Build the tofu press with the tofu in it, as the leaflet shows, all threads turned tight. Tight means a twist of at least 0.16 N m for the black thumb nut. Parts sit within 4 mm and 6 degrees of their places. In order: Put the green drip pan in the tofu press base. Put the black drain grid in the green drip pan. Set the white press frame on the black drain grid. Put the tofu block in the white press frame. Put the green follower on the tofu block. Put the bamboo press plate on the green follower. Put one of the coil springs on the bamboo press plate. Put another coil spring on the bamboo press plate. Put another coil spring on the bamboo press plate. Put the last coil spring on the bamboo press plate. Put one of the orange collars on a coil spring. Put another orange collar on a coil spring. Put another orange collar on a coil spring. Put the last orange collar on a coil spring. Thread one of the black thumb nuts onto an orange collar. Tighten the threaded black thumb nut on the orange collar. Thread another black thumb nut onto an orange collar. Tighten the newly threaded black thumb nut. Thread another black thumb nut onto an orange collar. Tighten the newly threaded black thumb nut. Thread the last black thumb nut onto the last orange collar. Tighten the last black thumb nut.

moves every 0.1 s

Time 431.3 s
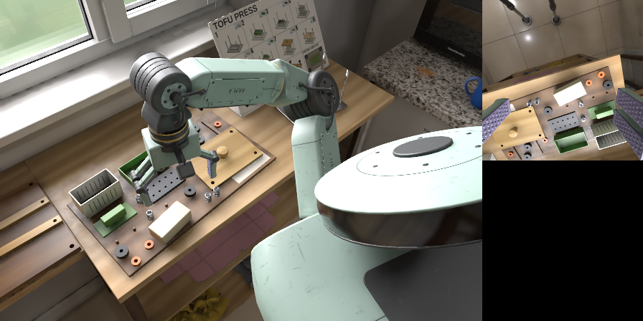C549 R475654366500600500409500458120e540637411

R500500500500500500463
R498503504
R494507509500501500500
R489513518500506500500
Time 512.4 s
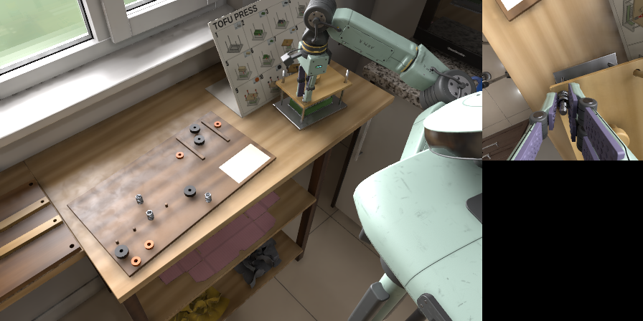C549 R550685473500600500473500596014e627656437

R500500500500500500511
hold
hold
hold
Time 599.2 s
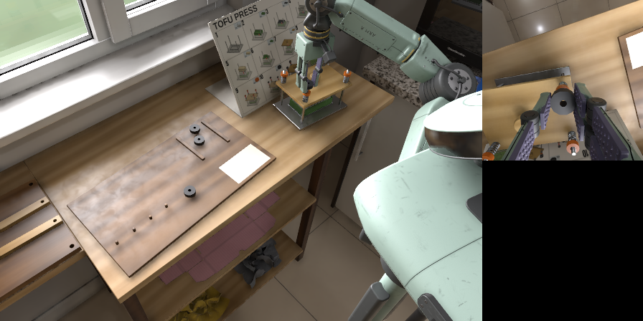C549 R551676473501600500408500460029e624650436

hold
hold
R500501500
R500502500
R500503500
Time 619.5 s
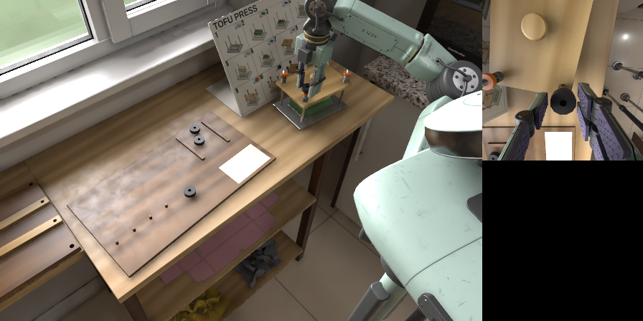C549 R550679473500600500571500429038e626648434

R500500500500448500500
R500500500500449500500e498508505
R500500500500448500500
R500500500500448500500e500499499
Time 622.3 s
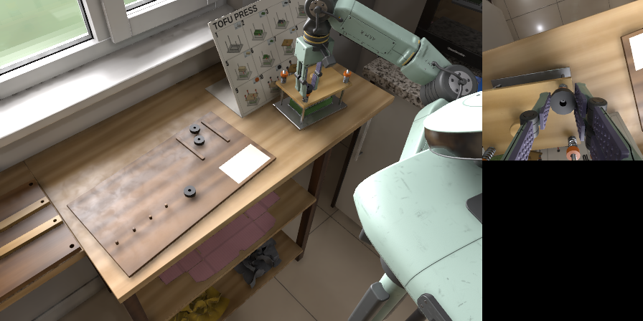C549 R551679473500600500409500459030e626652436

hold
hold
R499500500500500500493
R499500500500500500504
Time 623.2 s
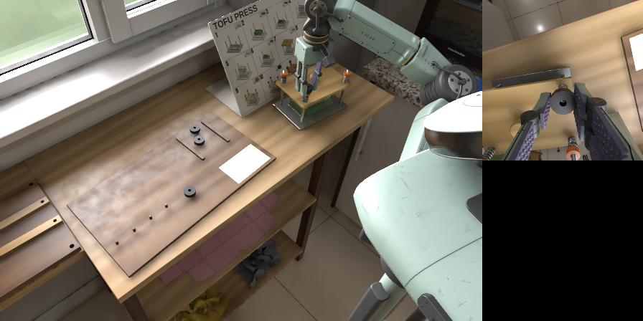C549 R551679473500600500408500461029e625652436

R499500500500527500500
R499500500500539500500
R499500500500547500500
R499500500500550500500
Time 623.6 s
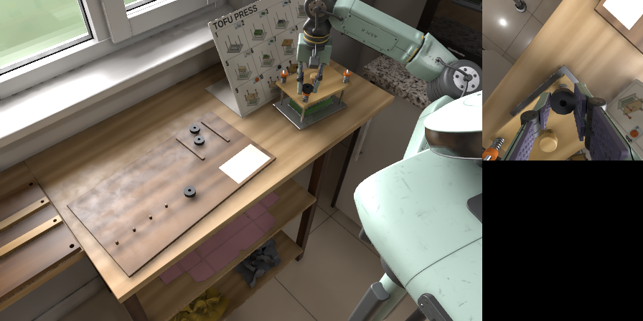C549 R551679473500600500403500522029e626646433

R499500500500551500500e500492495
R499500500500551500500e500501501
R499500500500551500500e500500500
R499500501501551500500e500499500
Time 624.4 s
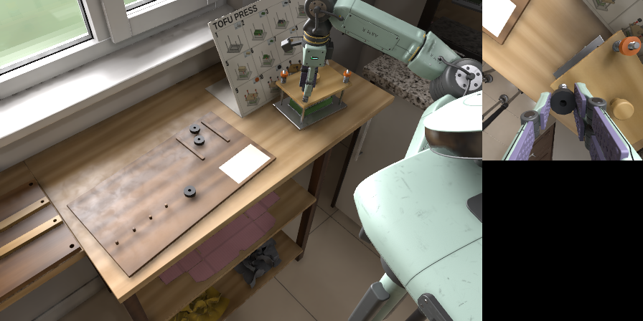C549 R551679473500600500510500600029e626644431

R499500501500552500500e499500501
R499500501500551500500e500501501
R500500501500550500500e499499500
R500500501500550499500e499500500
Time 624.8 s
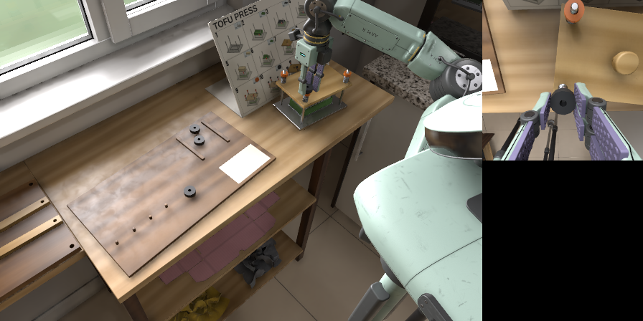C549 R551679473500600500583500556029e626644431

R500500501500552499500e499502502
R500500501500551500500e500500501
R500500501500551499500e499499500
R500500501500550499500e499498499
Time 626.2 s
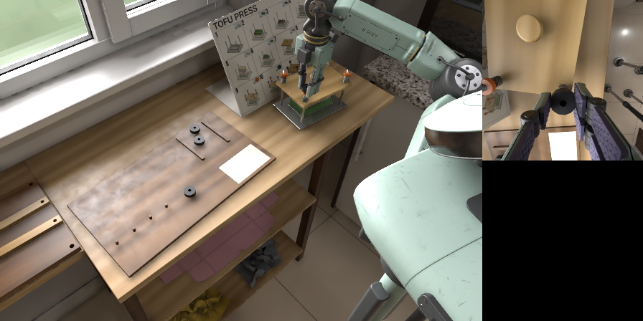C549 R550679473500600500566500425029e626644431

R500500500500505500500
R500500500500511500500
R500500500500513500500
R500500500500511500500e500502501
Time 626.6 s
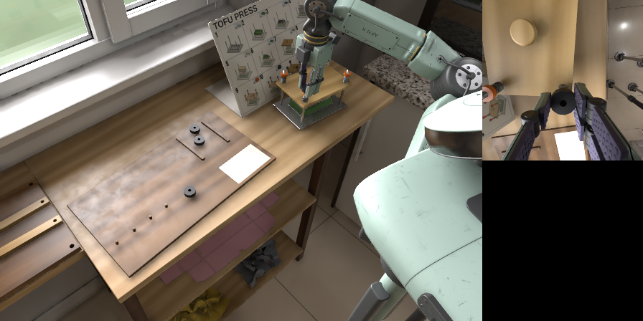C549 R550679473500600500557500418029e626643430

R500500500500507500500
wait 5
R501500500
hold
hold
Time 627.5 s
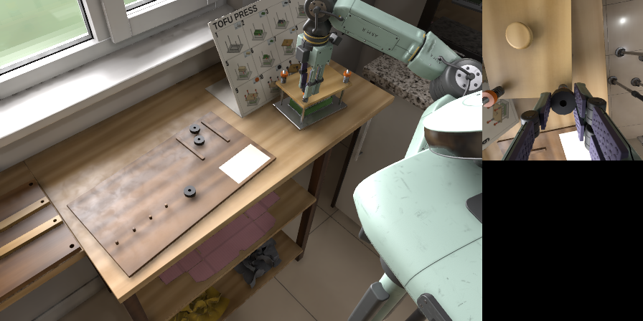C549 R550679473499600500552500415029e626644431

R501500500500501500510
hold
hold
hold
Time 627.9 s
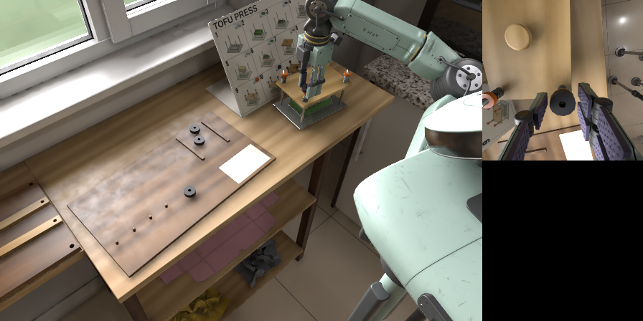C549 R551679473499600500552500414039e627644431

hold
hold
R499496500
R499488499
R493481494500499500504
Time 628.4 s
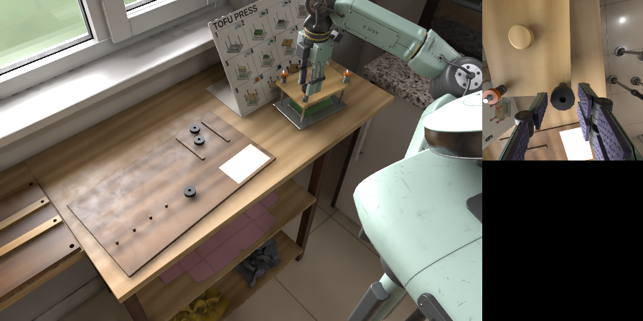C549 R550676473499600500552500414039e626643431

R485477488
R475481480500495500500
R467493473500488500500e481503513
R461503468500480500500e477515522
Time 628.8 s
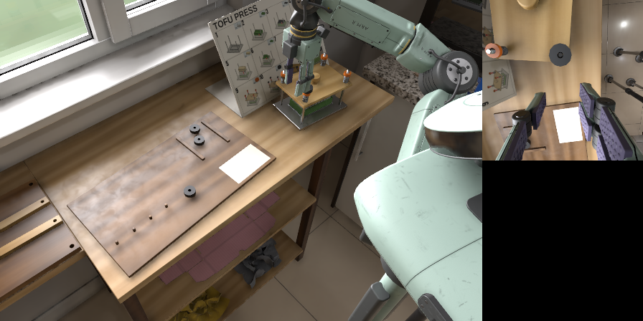C549 R538670462499600500563500422043e619640432

R461511469500475500500e476515520
R462514469500472500500e475511516
R462515469500471500500
R462515469500471500500
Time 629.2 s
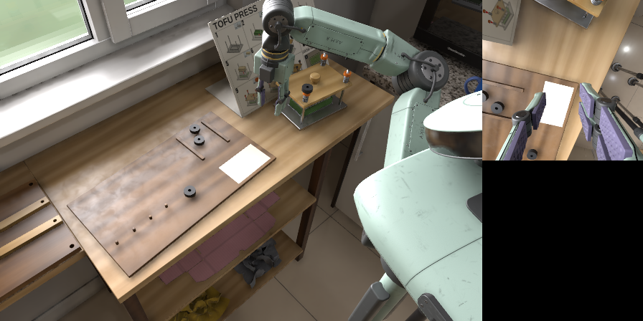C549 R521676448500600500589500455043e608645440

R461516468499470500500
R462515469499471501500
R462515469500471501500
R462515469500471500500e460511508
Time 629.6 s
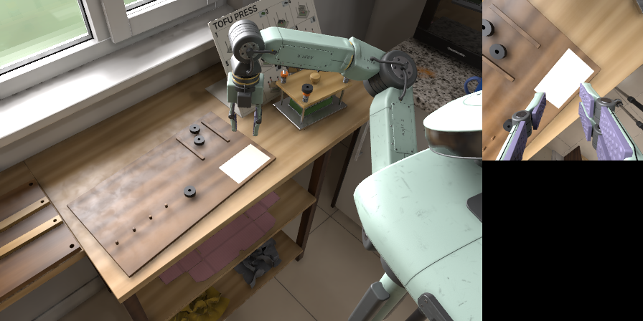C549 R505683434500600500600500499043e592648444

R462515469500472500500e459512506
R461515468500471501500e460505501
R462515469500471501500e461503498
R462515468500470501500
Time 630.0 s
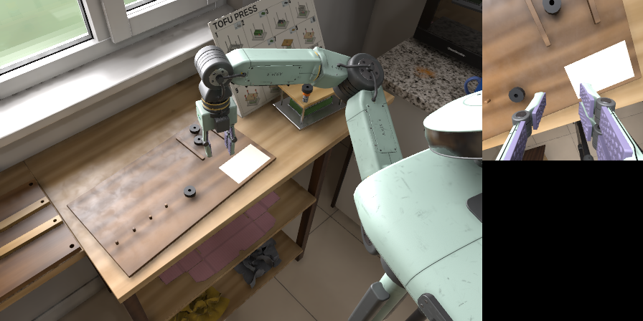C549 R488689420501600500591499542043e574651445

R461516469499471501500
R464517472499475501500
R468522474500480501500
R477523480500488501500
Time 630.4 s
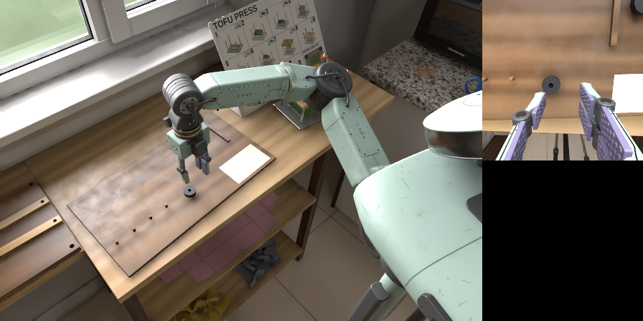C549 R473698408500600500571500571043e556656442

R487523489500494501500
R495516497
R499507499
hold
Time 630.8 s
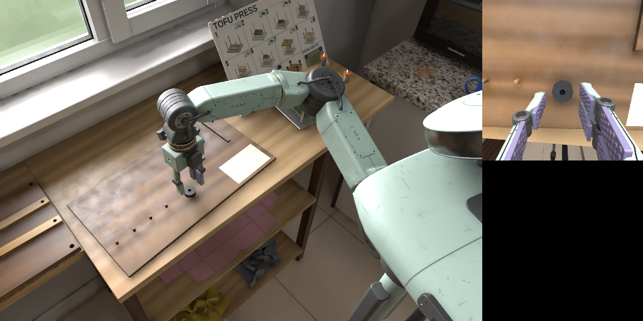C549 R471704406500600500568500573043e552659442

hold
R500500501
hold
hold
R499504501
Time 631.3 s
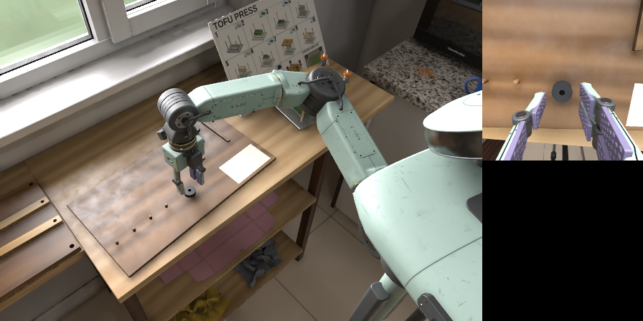C549 R471704406500600500569500573043e552659442

R499509501
R499514500
R499516500500501500500
R500513500
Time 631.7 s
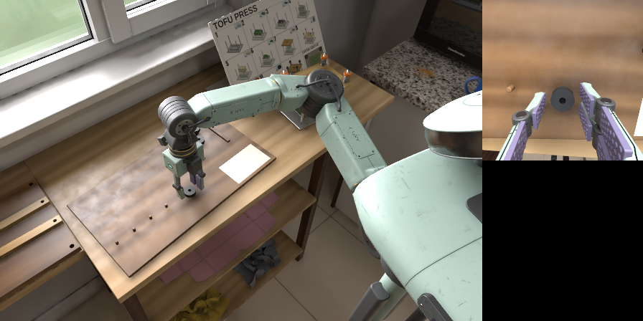C549 R470710406500600500569500572043e552662443

R500509500
R500505500
hold
hold
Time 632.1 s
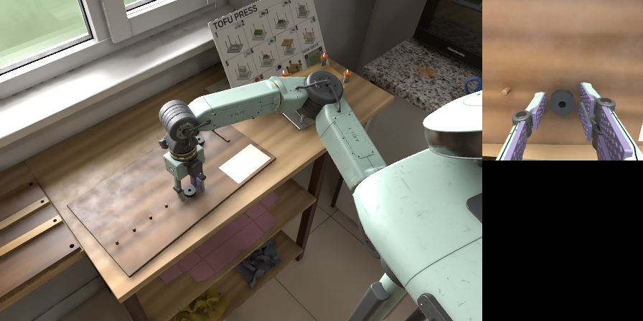C549 R470712406500600500569500572043e552663443

R500499500500500500480
hold
hold
hold
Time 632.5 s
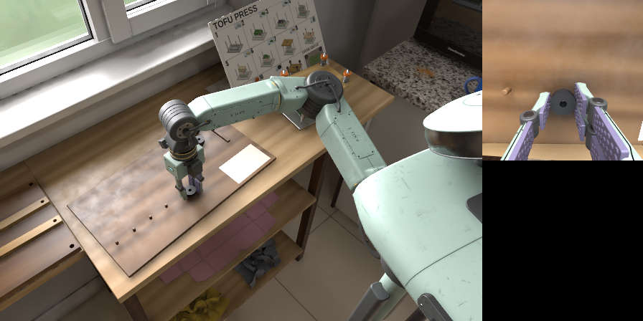C549 R470712406500600500569500572030e552663443

hold
hold
R500500500500500500492
hold
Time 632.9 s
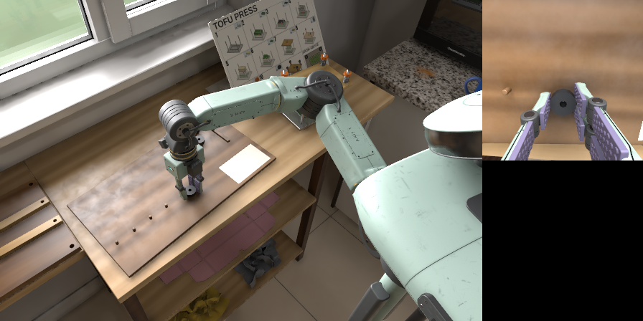C549 R470712406500600500569500572029e552663443

hold
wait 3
R500492501
R502483502
R508474508500499500500
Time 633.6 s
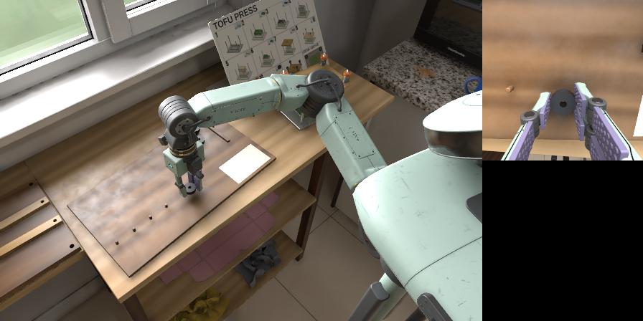C549 R471708407500600500569501572029e553661443

R514469515500498500500e514490502
R522469525500494500500e523493506
R529474532500488499500e530497508
R533481536500482499500e534503510
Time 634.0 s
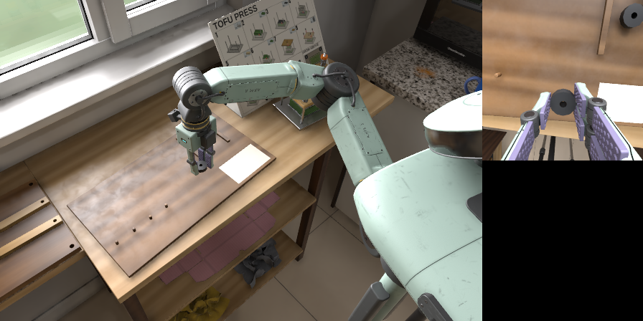C549 R480695417499600500561501579029e563658445

R534486537500479499500e537497507
R535487538500476499500e540492504
R535487537500476500500e538494502
R535487538501476500500e538494500
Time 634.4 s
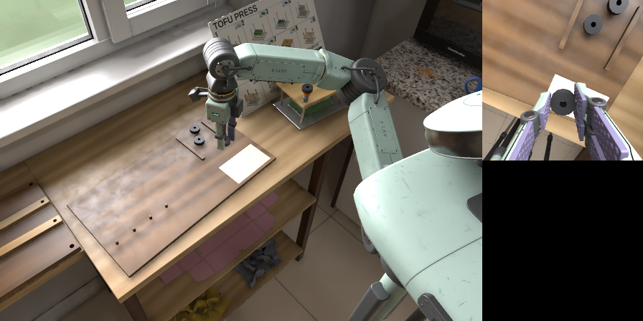C549 R495689433499600499531501595029e580657448

R534487538501476499500e533496499
R534487537500476499500e531494497
R534488537500476500500e531493495
R534487537500476500500e527496495
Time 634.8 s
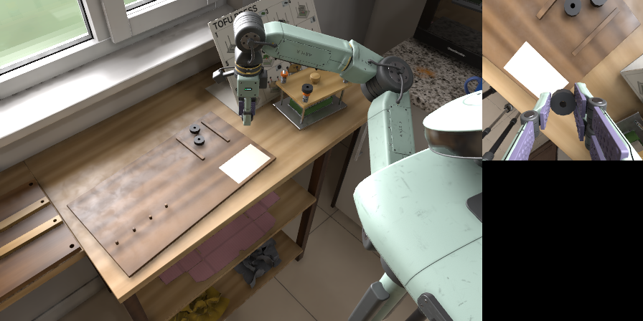C549 R508684448500600500500500600029e594654447

R534487537500476500500e525493493
R535487538501475499500e523495494
R534487537501476499500e519494493
R534488538500476500500e517492492
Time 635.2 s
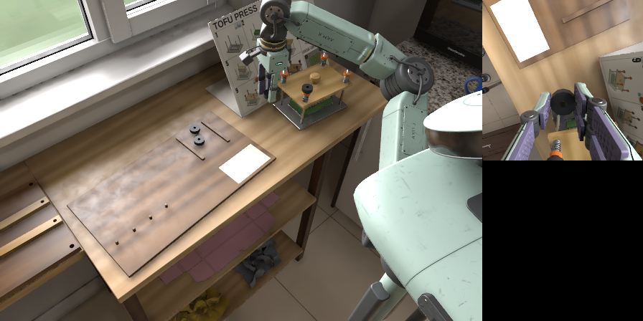C549 R525677467500600499459500591029e605652444

R534488537501476500500
R535486537501475500500
R534487538501475499500e506497497
R534488538501476499500e504490495
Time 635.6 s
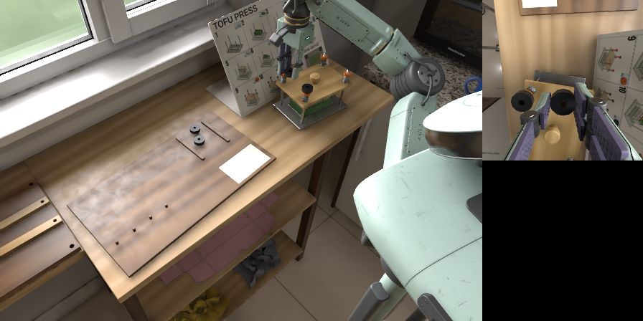C549 R540672484499600499428500570029e609651442

R534487537501476499500e501487493
R533487537501476500500e497487494
R534488538501476500500e493487495
R534492538501477500500e488490498
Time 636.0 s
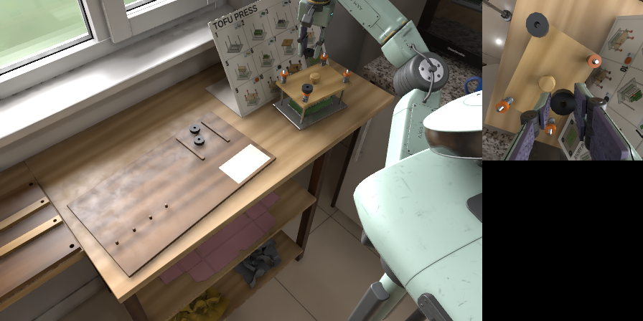C549 R555666500499600499408500540029e608646440

R534498538501480499500e485495501
R530510534501486499500
R522521527502492499500
R512525516501496499500
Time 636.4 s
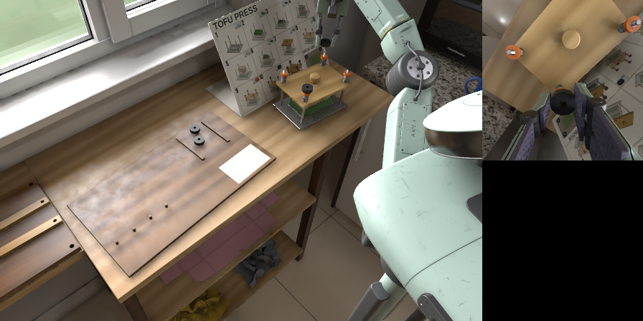C549 R567668514500600499402500520029e604647442

R505521507
R501512502
hold
hold
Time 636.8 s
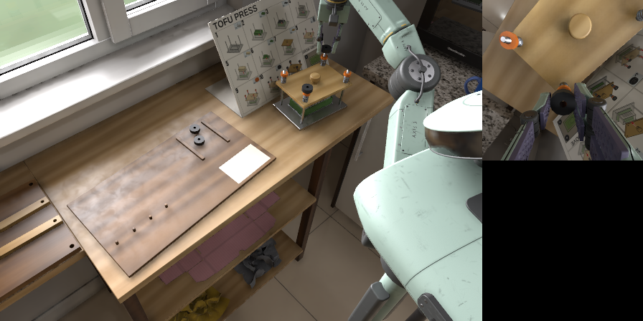C549 R569676517500600500402500518029e607650443

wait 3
R499501500
R499502500
R500504500
R500505500
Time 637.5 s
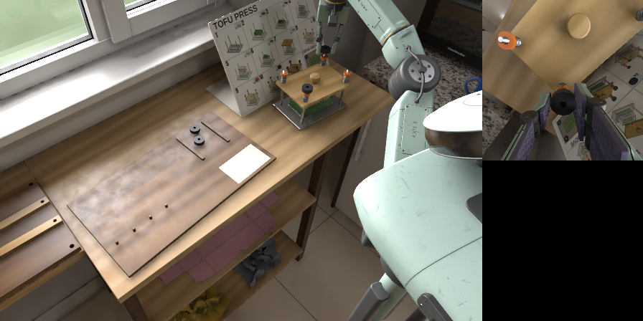C549 R569677517501600500402501518029e607650443

R500505500
R500506500500500501500
R500505500
hold
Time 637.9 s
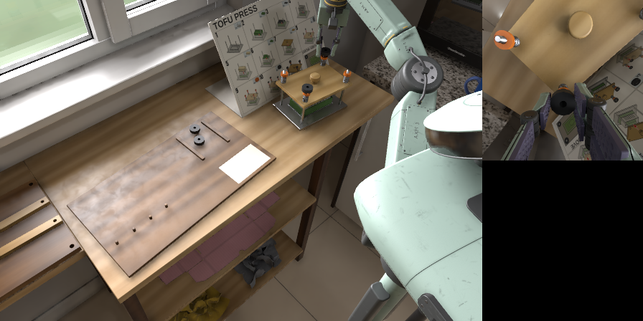C549 R569678517500600500402500518029e608651443

R500500500500500500500
R499500500
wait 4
R499500500500513500504
R499500500500527500500
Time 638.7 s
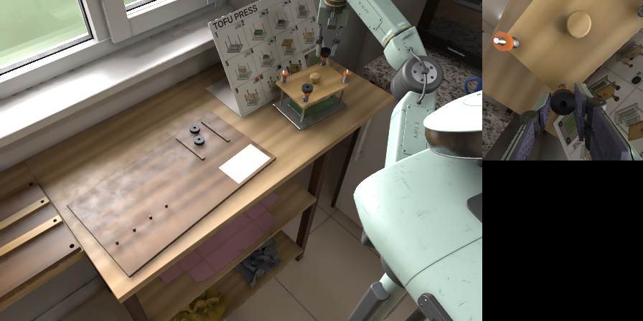C549 R569678517500600500403500525029e608651443

R499500500500539500500
R499500500500547500500
R499500500500551500500
R500500500500552500500
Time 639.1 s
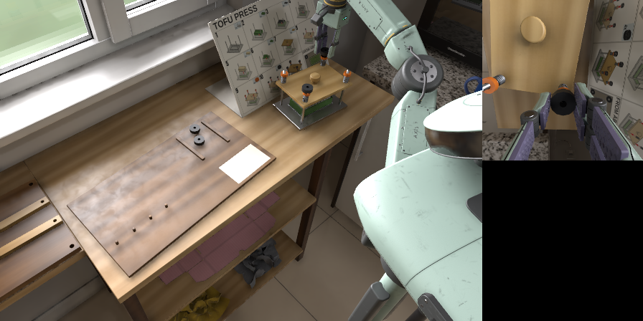C549 R569678517500600500440500580029e608650442

R500500500500553500500
R500500500500551500500
R500500500500551500500
R500500500500551500500
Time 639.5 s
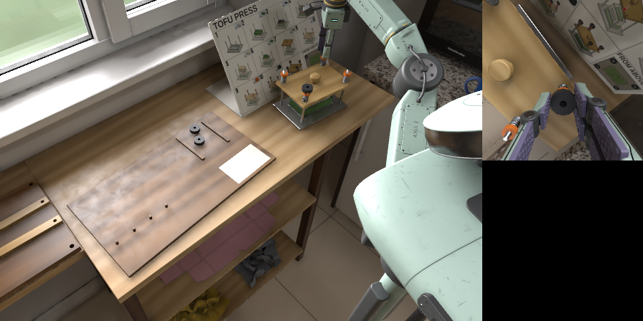C549 R569678517500600500514500599029e608648442

R500500500500552500500
R500500499500552500500
R501500499500551500500
R501500499500552500500
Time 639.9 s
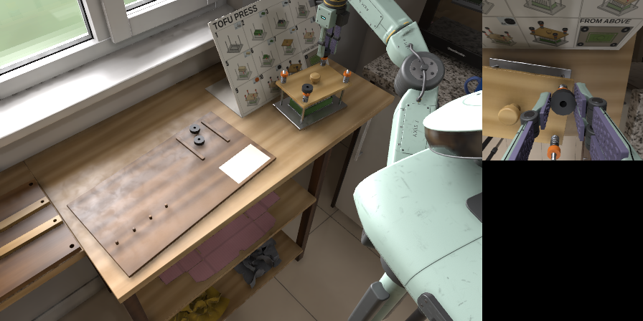C549 R569678517500600500580500560029e608647441

R501500499500552500500
R500500499499551500500
R500500499499552500500
R500500498499552500500
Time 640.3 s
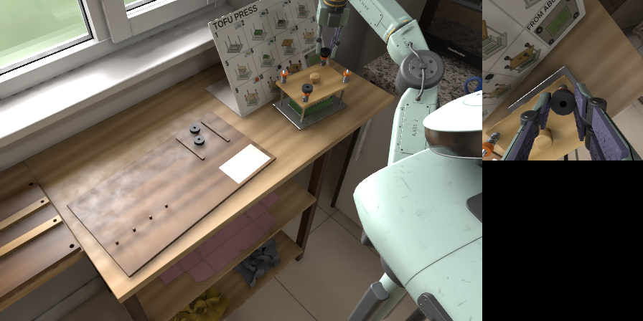C549 R569678517500600500599500485029e607645440

R500501498500552500500
R500501498499551500500
R500500498499552500500
R500500498499551500500
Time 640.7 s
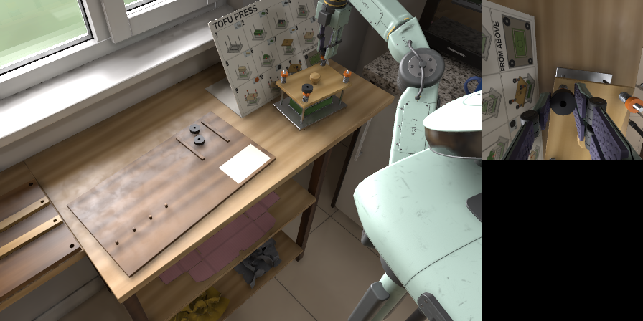C549 R569678517500600500558500419029e607643439

R499500498500551500500e501499499
R499500498500551500500
R499500498499543501500
R499500498500533501510e502502502
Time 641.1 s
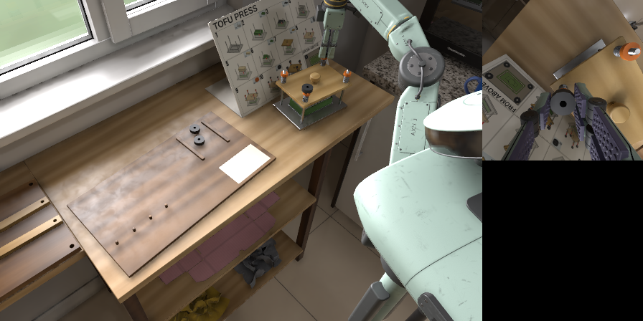C549 R569678517500600500497500400029e607642438

R499500499500518500509
R499500499
hold
R500501500500498501500
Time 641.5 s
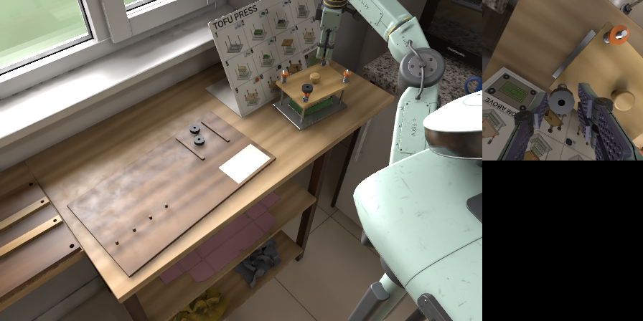C549 R569678517500600500474501403039e607643439

R500500500500487501500
R500500500500474500500
R500500500500462499500
R500501500500453499500
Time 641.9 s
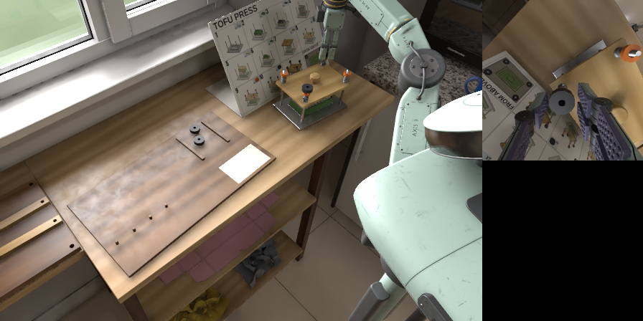C549 R569678517500600500509500400038e608644439

R500500500499449500500
R500500500500448500500
R499500500500449500500
R500500500500449500500
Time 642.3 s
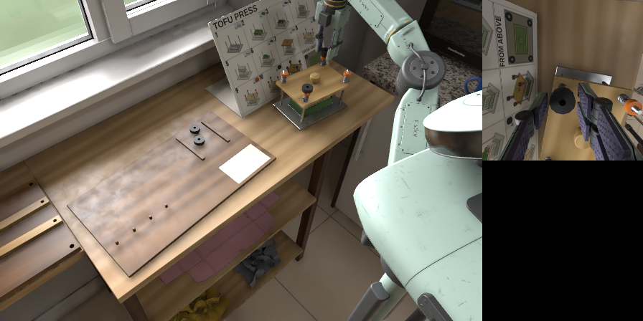C549 R569678517500600500570500429038e608646440

R500500500500448500500
R501500500500449500500
R500500500500449500500
R500500500500449500500
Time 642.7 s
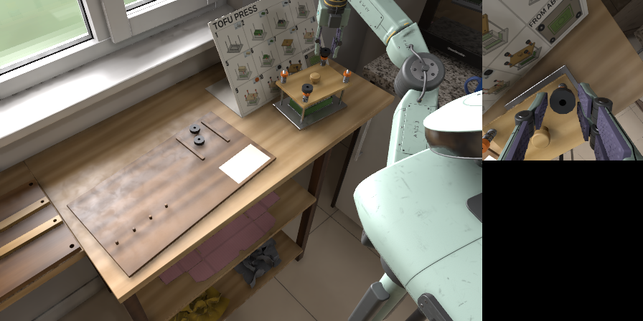C549 R569678517500600500600500509038e608648441

R500500500500449500500
R500500500500448500500
R499500500500449500500
R500501500500448500500
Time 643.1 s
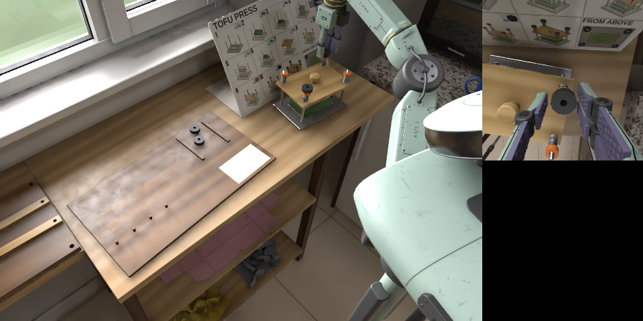C549 R569678517500600500572500570038e608650442

R500500500500448500500
R500500500500448500500
R500500500500448500500
R500500500500449500500
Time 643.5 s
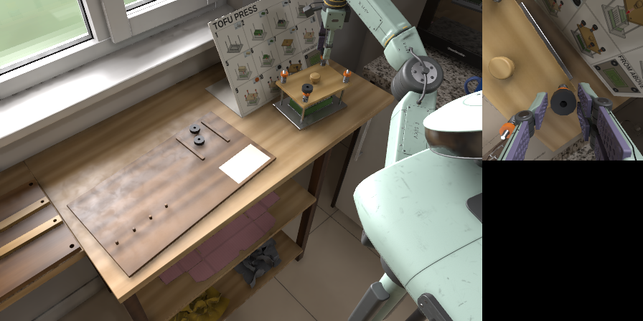C549 R569678517500600500490500600038e609651443

R500500500500450500500
R500500500500449500500
R500500500500448500500
R500500500500450500500
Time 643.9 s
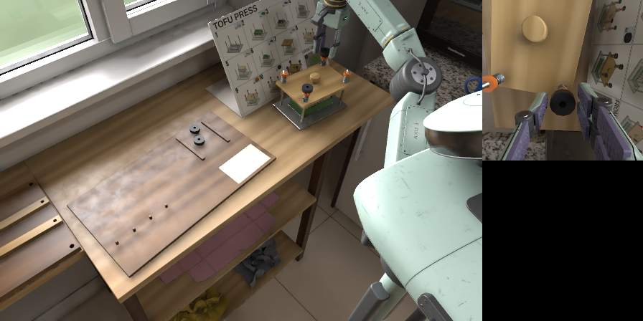C549 R569678517499600500423500564038e608652443

R500500500500458499500
R500500500501467500500
R500500500500482500500
R501500500500494500500
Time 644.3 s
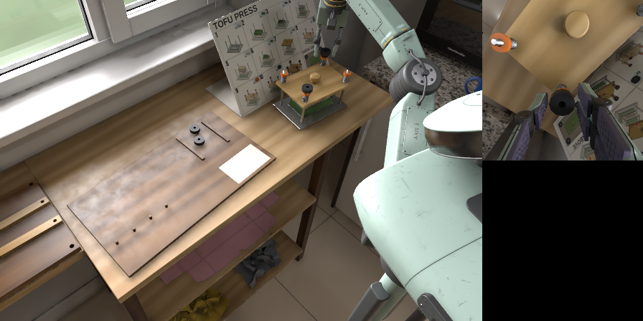C549 R569678517500600500402500522038e608653444

hold
R500500500500500500485
hold
hold
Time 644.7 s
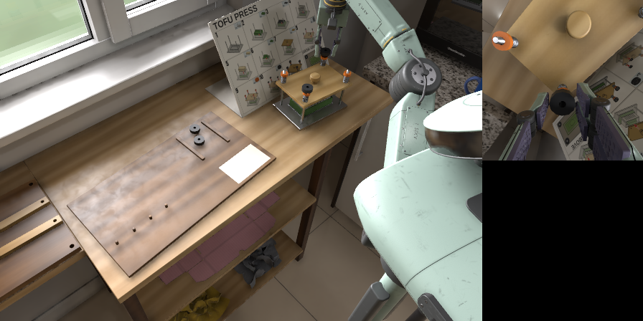C549 R569678517500600500402500519032e608653444

hold
hold
hold
R499500500500500500492
